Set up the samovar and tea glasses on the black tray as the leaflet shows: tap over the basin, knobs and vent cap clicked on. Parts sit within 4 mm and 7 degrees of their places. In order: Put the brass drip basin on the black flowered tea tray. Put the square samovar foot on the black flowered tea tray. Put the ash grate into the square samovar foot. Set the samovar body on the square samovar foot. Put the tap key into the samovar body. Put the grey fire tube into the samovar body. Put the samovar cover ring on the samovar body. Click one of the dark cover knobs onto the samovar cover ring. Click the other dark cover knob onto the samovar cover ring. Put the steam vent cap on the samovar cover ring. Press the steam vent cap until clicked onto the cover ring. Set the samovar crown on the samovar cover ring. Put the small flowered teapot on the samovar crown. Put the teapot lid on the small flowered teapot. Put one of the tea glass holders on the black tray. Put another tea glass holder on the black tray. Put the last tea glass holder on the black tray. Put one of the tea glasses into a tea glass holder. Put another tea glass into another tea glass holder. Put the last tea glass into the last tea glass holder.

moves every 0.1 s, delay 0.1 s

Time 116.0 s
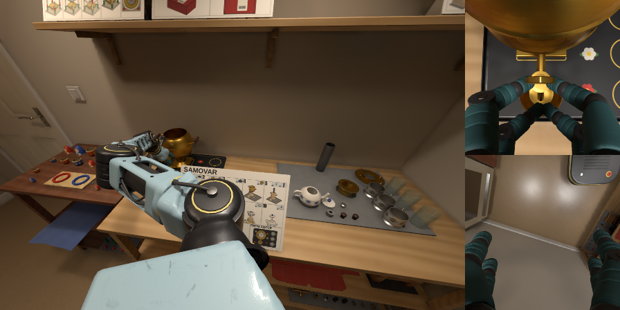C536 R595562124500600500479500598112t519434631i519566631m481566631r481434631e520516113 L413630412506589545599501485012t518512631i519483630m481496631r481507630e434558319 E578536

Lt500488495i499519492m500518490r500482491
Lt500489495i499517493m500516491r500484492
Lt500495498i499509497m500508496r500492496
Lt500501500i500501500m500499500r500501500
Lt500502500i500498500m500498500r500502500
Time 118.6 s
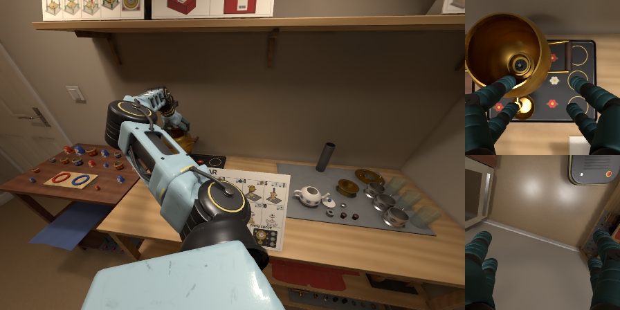C536 R595561124500600500479500598112t519434631i519566631m481566631r481434631e520516113 L434589427506590543599501485061t518539631i519462631m481462631r481538631e445537329 E578536

L558492521
L559505516
L560515510
L560521504
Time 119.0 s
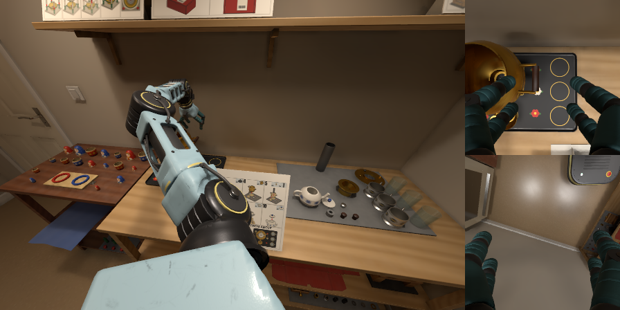C536 R595562124500600500479500598112t519434631i519566631m481566631r481434631e520516113 L453585435505590543599501486061t518539631i519462631m481462631r481538631e453534335 E578536

L560523499500500499500e511498507
L559523496e511499507
L559523493
L558523492
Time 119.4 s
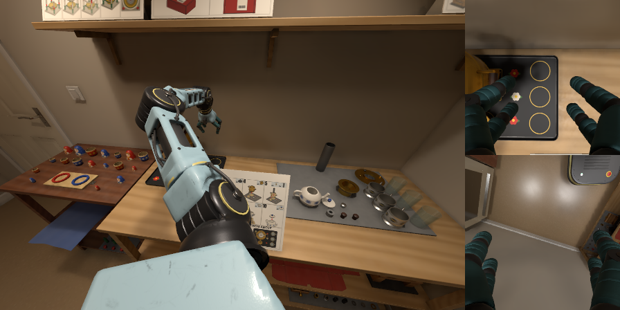C536 R595561124500600500479500598112t519434631i519566631m481566631r481434631e520516112 L474593436505590543599501486061t518539631i519462631m481462631r481538631e458533338 E578536

L553524491499500499500
L543525492
L529521494
hold
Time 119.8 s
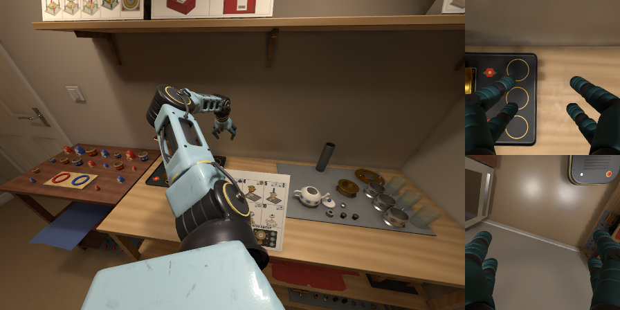C536 R595562124500600500479500598112t519434631i519566631m481566631r481434631e520516113 L492601434505591542599501486061t518539631i519462631m481462631r481538631e463533341 E578536

L505504498
hold
hold
hold
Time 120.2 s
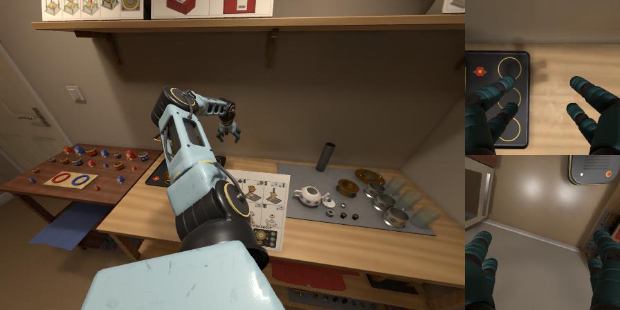C536 R595562124500600500479500598112t519434631i519566631m481566631r481434631e520516112 L496605433506591542599500486061t518539631i519462631m481462631r481538631e465533342 E578536

hold
hold
L498500499
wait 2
L499499499
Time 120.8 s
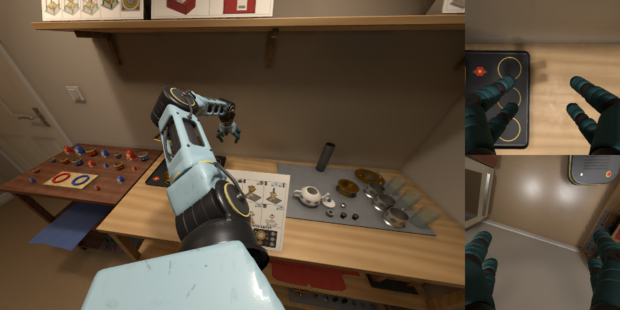C536 R595562124500600500479500598112t519434631i519566631m481566631r481434631e520516112 L496605433506591542599500486061t518539631i519462631m481462631r481538631e464533342 E578536

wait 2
B503501496
B513504485
B526508471
B539512457
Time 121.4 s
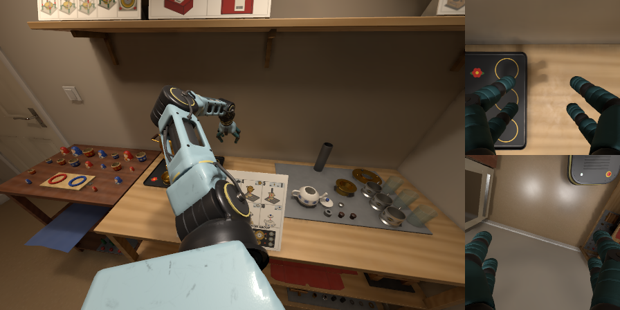C536 R595561124500600500479500598112t519434631i519566631m481566631r481434631e521516113 L496605433506591542599500486061t518539631i519462631m481462631r481538631e467533343 E578536

B548515447
B554516441
B555516439
B551515442
